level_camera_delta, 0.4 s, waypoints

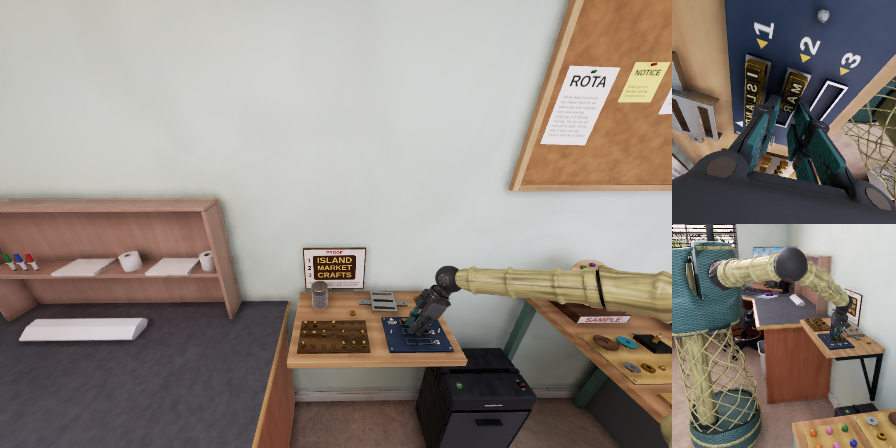R 288 684 597, -37 93 -1, 1 0 -100, 21. Base. Camera 728, 0 41 91, 100 0 0

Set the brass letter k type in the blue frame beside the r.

R499496500500500500505 B500500500
